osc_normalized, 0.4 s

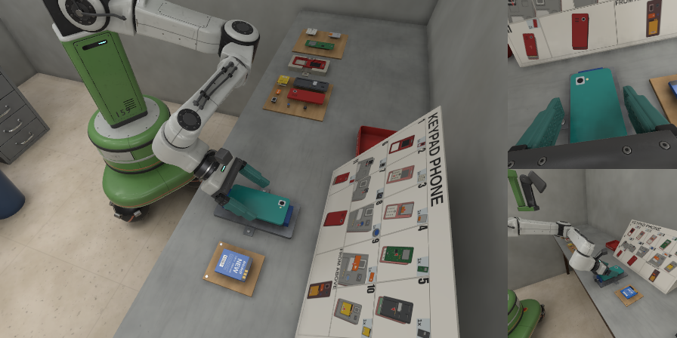R 881 94 57, 67 47 -57, 57 -82 -1, 84. Base. Camera 1178 -112 618, -52 35 -78, 59 81 -2

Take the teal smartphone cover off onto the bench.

[0.003, 0.002, -0.025, 0.000, 0.000, -0.006, 0.06, 0.000, 0.000, 0.000]
